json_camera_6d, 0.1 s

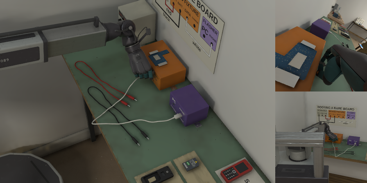R 43 -67 1546, 20 55 81, 36 73 -58, 0, tips 17 37 104, 19 58 103, 7 33 70, -8 29 64, -17 31 57. Camera 1994, -1 -66 -75
{"arm": {"position": [0.043, -0.067, 1.546], "rotation": [0.912, -0.407, 0.050, 0.359, 0.733, -0.578], "gripper": 0.000, "thumb": [0.017, 0.037, 0.104], "index": [0.019, 0.058, 0.103], "middle": [0.007, 0.033, 0.070], "ring": [-0.008, 0.029, 0.064], "little": [-0.017, 0.031, 0.057]}}

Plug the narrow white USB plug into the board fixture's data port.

{"arm": {"position": [0.043, -0.067, 1.546], "rotation": [0.913, -0.406, 0.053, 0.359, 0.733, -0.578], "gripper": 0.000, "thumb": [0.022, 0.052, 0.095], "index": [0.022, 0.044, 0.094], "middle": [0.007, 0.033, 0.069], "ring": [-0.009, 0.029, 0.063], "little": [-0.017, 0.031, 0.057]}}
